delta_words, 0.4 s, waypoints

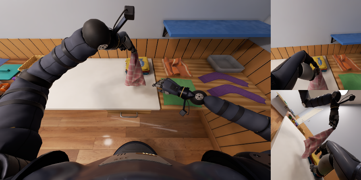R 135 451 351, -44 71 55, -74 -63 24, 22, tips 15 21 124, 15 73 125, 7 44 74, -10 40 66, -21 39 60. L -6 240 423, 56 79 24, 20 15 -97, 0, tips 15 -40 123, 17 -53 125, 6 -45 63, -10 -43 56, -22 -42 51. Base. Head 0 53. Camera 1377, 0 80 60, 100 0 0

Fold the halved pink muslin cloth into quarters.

R left 37 up 13 near 9 tipaway 10 cw 4 tipright 1 open 1t500500500i500500500m500500500r500500500l501500499 L right 0 open 1t501490496i502512495m500501500r500500500l500500500 B500500500
